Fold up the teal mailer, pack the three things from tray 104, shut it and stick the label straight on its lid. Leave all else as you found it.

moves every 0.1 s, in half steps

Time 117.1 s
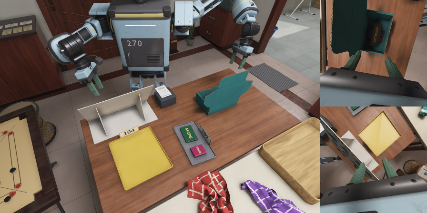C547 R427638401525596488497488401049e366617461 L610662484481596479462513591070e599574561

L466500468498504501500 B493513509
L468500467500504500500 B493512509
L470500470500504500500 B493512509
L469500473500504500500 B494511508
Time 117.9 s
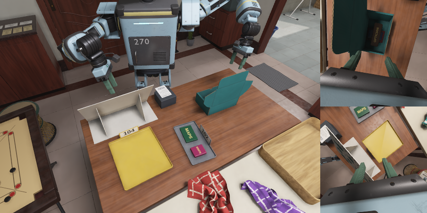C547 R443638404526596489502488401049e380617461 L610662484481596479462513592070e611574564

L479500481500502500500e505504484 B495508506
L482500482e506504486 B496507505
L483500484498502501500e507504487 B497506504
L486500485 B497506504
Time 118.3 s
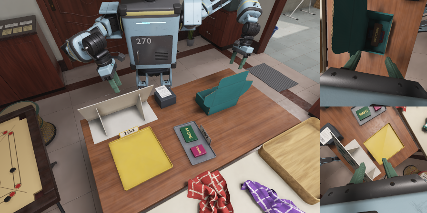C547 R448637405526596489503488401049e384617461 L610662484481596479462513592070e615574565

L487500488500502500500 B498505503
L492500493 B498504503
L492500493 B498503502
L493500495
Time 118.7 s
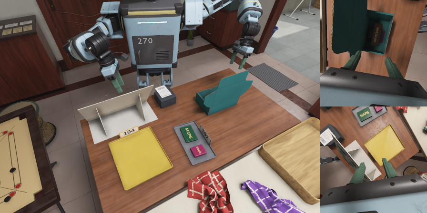C547 R450638406526596489504488401049e386617462 L611662484481596479462513592070e618575565

B500501501
hold
hold
hold
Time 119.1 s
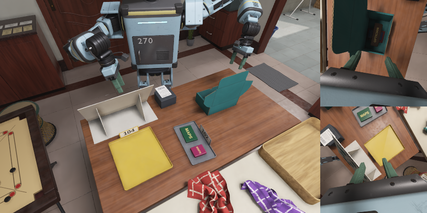C547 R451638406526596490504488401049e387617461 L611662484481596479462513591070e618575565

hold
hold
B499502501
B497506504
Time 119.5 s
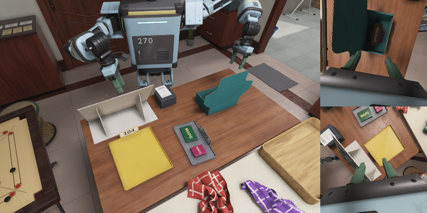C547 R451638406526596490504488401049e387617462 L611662484481596479461513591070e618575566

B494510508
B491515512
B488519515
B486523517
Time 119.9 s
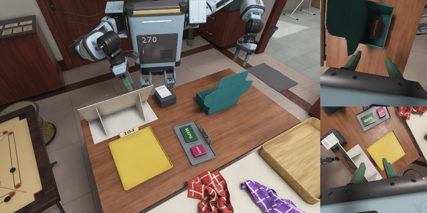C547 R463638409527596491508488401049e395617462 L620662494482596478458513590070e623575574

B484526520
B482529522
B481532524
B479534526
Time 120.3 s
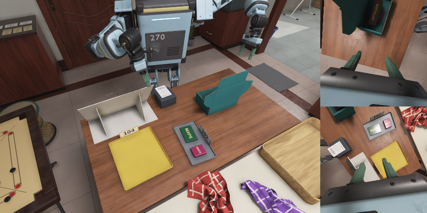C547 R485638417527596492515488402049e412617465 L635662512484596477452513587070e633575591

B478535528
B477537529
B476538529
B476538529
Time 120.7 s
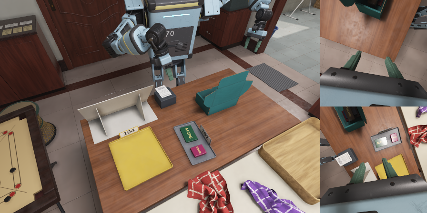C547 R511638429528596495523488403049e435617470 L653662536486596475445513582070e643575614

B477537529
B478536529
B478535527
B479533525
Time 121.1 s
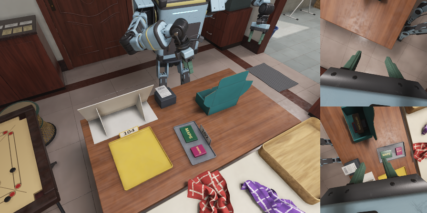C547 R535638442528596497531488406049e456617477 L668662561488596474438513577070e652575638

B481531524
B483528522
B485525519
B487522516
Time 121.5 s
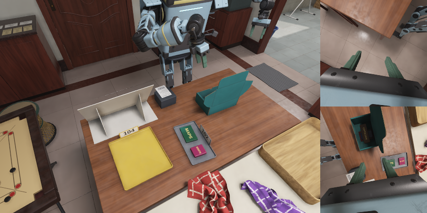C547 R553638453528596499537488408049e472617483 L678662580489596473433513573070e657575657

B489518514
B492513511
B495509507
B497505503
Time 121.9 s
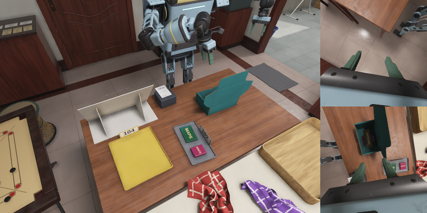C547 R560638459528596500540488409049e480617487 L681662589490596473431513571070e659575667

L498500496
hold
hold
hold
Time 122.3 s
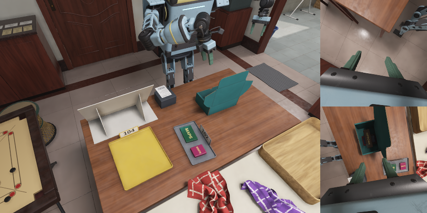C547 R560638459528596500540488409049e481617487 L681662589490596473431513571070e659575668

hold
R499510498 L479500462500504500480
R496520497 L456502421500508500500
R496528496 L446504402500510500500
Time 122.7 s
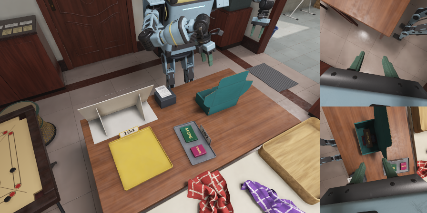C547 R560640459528596500540488409049e480618488 L675662579489596474434513574050e664577663

R497526495 L450502404500508500500
R499520498 L458500420500508500500
R498516501 L466500441498506501500
R497514499 L470500448498506501500
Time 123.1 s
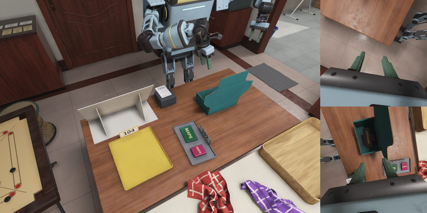C547 R559645458528596500540488409049e479621488 L667662563488596475438512577050e674590653

R497512499 L474502453
R499510498 L481502462e525648470
R499508498 L486500467500502500500e515646463
R500508500 L483500466e507614456
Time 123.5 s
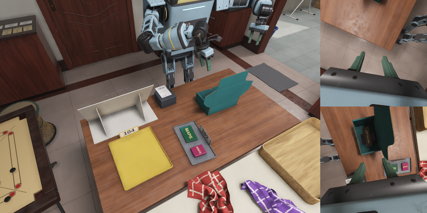C547 R559647458528596500540488409049e478622488 L663662555487596475440512579050e680618646

R499506498 L481498467499504498500e502580450
R499510498 L480502470500504500500
R497512499 L481504467
R497516499 L471502445500504500500
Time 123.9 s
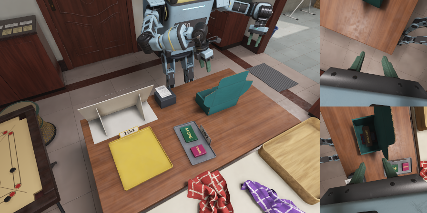C547 R559649457528596500540488409049e478623488 L659662548486596475442512580050e680632636

R496520497 L456500421500508500500
R497526495 L446502406500510500500
R497524495 L445502402500510500500e484524383
R496524497 L446502404500510500500e481508391
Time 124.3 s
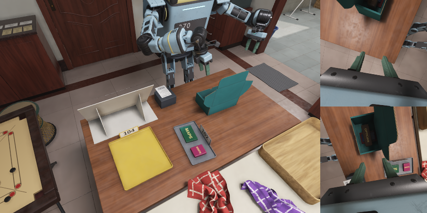C547 R558654457528596500540488409049e477625489 L648662528485596477448512584050e677643611

R495524498 L449500407498508501500
R496524497 L449500407498508501500e469500402
R496526497 L448502405500510500500e470484408
R496526497 L448502405500510500500
